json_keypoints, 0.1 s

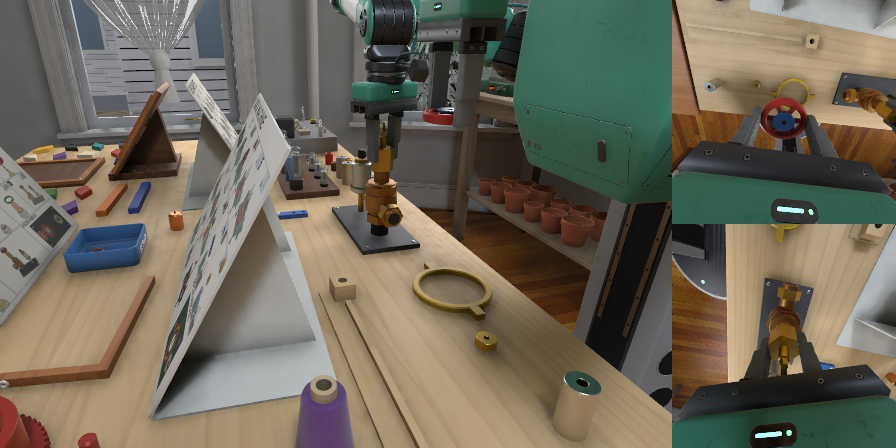R 381 -128 163, 0 0 -100, 91 42 0, 35. L 382 118 271, -1 0 -100, 0 -100 0, 59. Base. Camera 607 578 344, -18 -90 -40, -98 20 0
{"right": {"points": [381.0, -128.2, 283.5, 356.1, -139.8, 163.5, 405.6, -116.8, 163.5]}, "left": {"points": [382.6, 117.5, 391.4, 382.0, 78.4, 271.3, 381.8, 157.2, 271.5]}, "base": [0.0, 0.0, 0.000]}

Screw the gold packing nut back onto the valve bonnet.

{"right": {"points": [381.6, -128.4, 283.7, 371.9, -132.7, 163.7, 390.1, -124.3, 163.6]}, "left": {"points": [382.6, 117.2, 391.7, 382.0, 83.2, 271.6, 381.8, 152.0, 271.8]}, "base": [0.0, 0.1, 0.000]}
